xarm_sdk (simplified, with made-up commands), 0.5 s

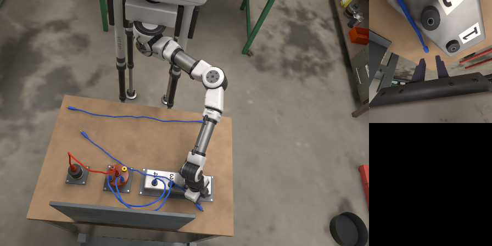R 847 310 83, 24 35 -90, -86 50 -3, 26. Base. Camera 1092 66 1256, -45 11 -88, -7 98 16
arm.set_servo_cartesian([847.0, 310.1, 83.0, -177.9, 25.2, -119.4])
arm.set_gripper_position(201)
base.move(0.0, 0.0, 0.0)

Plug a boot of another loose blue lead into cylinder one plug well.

arm.set_servo_cartesian([852.3, 310.9, 74.6, -180.6, 24.5, -124.3])
